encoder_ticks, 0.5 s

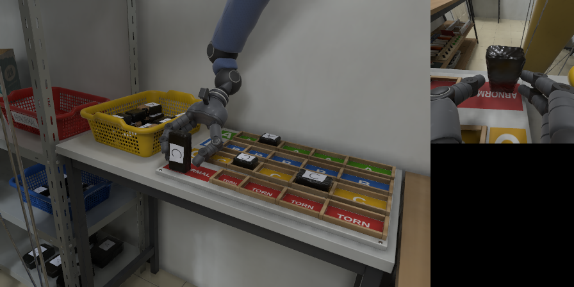R joints 81 24 -138 88 -75 40 45, 452 -281 45, -84 -10 -54, -12 99 0, 64, tips 0 -44 177, 15 43 178, -15 42 178. Torso joints 890. Base. Camera -123 -772 398, 76 52 -39, 59 -81 5
2972,2324,480,3045,1196,2504,2562,64,0,-44,177,15,43,178,-15,42,178,890,0,0,2048

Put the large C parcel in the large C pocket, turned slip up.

2999,2448,560,3227,1272,2257,2694,69,0,-47,177,15,45,178,-15,45,178,891,0,0,2048
